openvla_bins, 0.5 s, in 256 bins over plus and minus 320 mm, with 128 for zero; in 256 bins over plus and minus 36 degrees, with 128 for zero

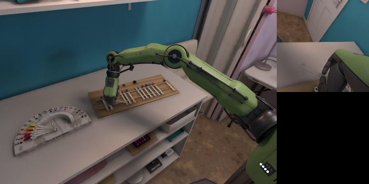R -124 50 825, -3 67 74, -24 72 -65, 0, tips 17 35 106, 19 55 108, 6 43 70, -10 40 62. Base. Camera 659, 4 -77 -64

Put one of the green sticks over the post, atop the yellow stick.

128 128 129 128 128 128 0 128 128 128 128 128 128 128 128 128 128 128 128 144 128 128
